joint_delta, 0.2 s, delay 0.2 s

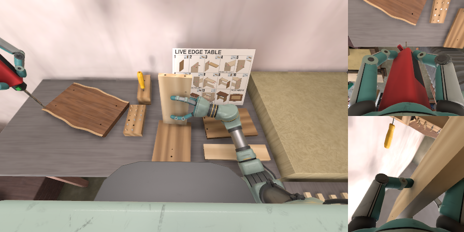R joints 17 13 -15 91 -101 67 5, 523 -3 1027, 32 95 -1, -94 32 11, 93, tips 0 10 126, 65 40 145, -60 48 143. L joints 141 70 -117 105 -120 135 -77, 386 431 1279, 0 0 -100, 50 -87 0, 39, tips 0 24 145, 22 -16 146, -29 -12 146. Torso joints 497. Base. Head 1 55. Camera 99 3 1521, 57 1 -82, 1 -100 0

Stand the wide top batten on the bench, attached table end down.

R495498498474521501425498t500510488i497495501m499486502 L502500500500499502499485t500468480i458523467m543523469 B500500500
